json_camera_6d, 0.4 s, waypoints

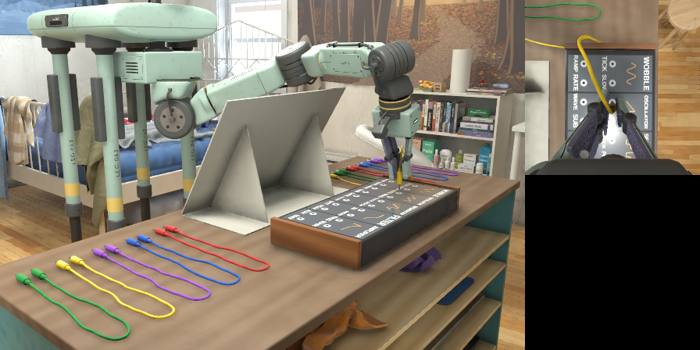R 302 -12 1131, 20 86 46, 76 16 -63, 11. Base. Camera 368, 0 -97 -24
{"arm": {"position": [0.302, -0.012, 1.131], "rotation": [0.622, -0.475, 0.622, 0.757, 0.161, -0.634], "gripper": 0.011}, "base": [0.000, 0.000, 0.000]}

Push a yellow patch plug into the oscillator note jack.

{"arm": {"position": [0.302, -0.005, 1.133], "rotation": [0.622, -0.476, 0.622, 0.757, 0.161, -0.633], "gripper": 0.006}, "base": [0.000, 0.000, 0.000]}
